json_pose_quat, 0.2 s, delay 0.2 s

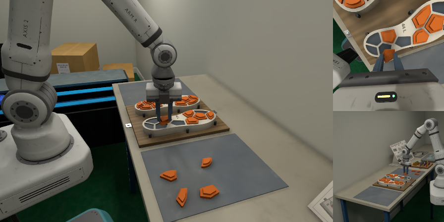R 412 -157 71, 5 2 -100, 81 -59 3, 26. Base. Camera 27 -656 456, 54 68 -50, 79 -61 2
{"arm": {"position": [0.412, -0.157, 0.071], "rotation": [0.001, 0.890, 0.454, 0.027], "gripper": 0.026}, "base": [0.000, 0.000, 0.000]}

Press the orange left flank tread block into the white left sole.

{"arm": {"position": [0.413, -0.140, 0.057], "rotation": [-0.007, 0.943, 0.329, 0.043], "gripper": 0.023}, "base": [0.000, 0.000, -0.001]}
